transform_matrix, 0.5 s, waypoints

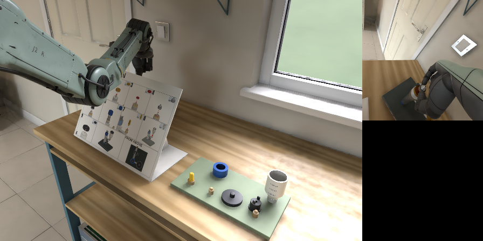R 722 428 173, 3 4 -100, 70 72 5, 11, tips 22 35 128, 25 76 131, 8 54 84, -13 50 75. Camera 85 -442 565, 62 61 -49, 71 -71 2
matrix: -0.718 0.696 0.031 0.722 0.696 0.716 0.043 0.428 0.008 0.053 -0.999 0.173; gripper: 0.011; thumb: 0.022 0.035 0.128; index: 0.025 0.076 0.131; middle: 0.008 0.054 0.084; ring: -0.013 0.050 0.075

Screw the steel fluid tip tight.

matrix: -0.717 0.696 0.032 0.722 0.697 0.716 0.043 0.428 0.007 0.053 -0.999 0.173; gripper: 0.000; thumb: 0.013 0.046 0.127; index: 0.033 0.063 0.129; middle: 0.008 0.054 0.083
